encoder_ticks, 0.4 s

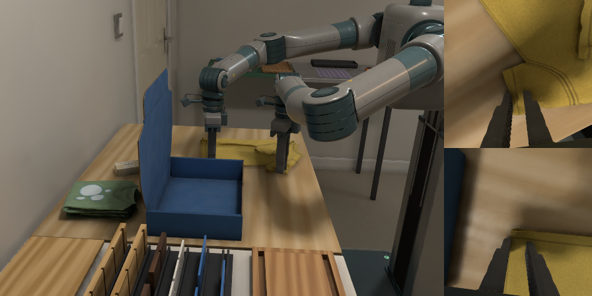R joints 81 -9 -95 55 -96 82 -121, 663 143 14, 1 0 -100, 8 -100 0, 24. L joints 73 43 -91 129 73 -88 64, 446 177 15, -1 -1 -100, -37 -93 1, 18. Torso joints 699. Base. Camera 581 1382 557, 4 -93 -37, -100 -5 3
2968,1950,969,2670,957,2978,676,24,2877,2542,1018,3516,2875,1046,2777,18,699,0,0,2048

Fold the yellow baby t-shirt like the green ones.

2967,1959,969,2680,957,2976,677,14,2876,2537,1015,3518,2867,1043,2784,9,698,0,0,2048
